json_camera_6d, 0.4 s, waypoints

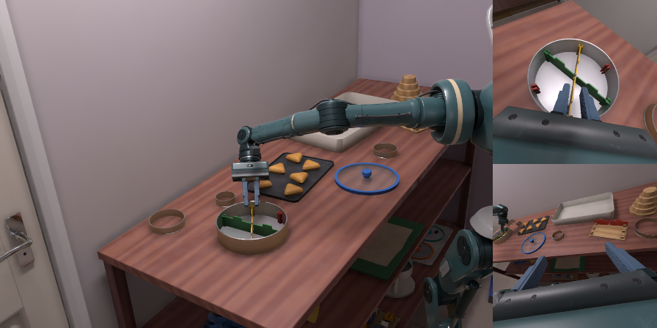R 911 -303 1811, -80 31 52, 42 -34 84, 110. L 15 113 1550, 3 94 -34, -100 5 5, 20. Base. Camera 864, -7 -89 -44
{"right": {"position": [0.911, -0.303, 1.811], "rotation": [-0.441, -0.886, -0.145, 0.417, -0.345, 0.841], "gripper": 0.110}, "left": {"position": [0.015, 0.113, 1.550], "rotation": [-0.067, -0.342, -0.937, -0.997, 0.049, 0.054], "gripper": 0.020}, "base": [0.000, 0.000, 0.000]}

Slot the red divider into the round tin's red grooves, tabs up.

{"right": {"position": [0.912, -0.303, 1.811], "rotation": [-0.440, -0.886, -0.145, 0.417, -0.345, 0.841], "gripper": 0.110}, "left": {"position": [0.013, 0.093, 1.540], "rotation": [-0.062, -0.343, -0.937, -0.997, 0.053, 0.047], "gripper": 0.020}, "base": [0.000, 0.000, 0.000]}
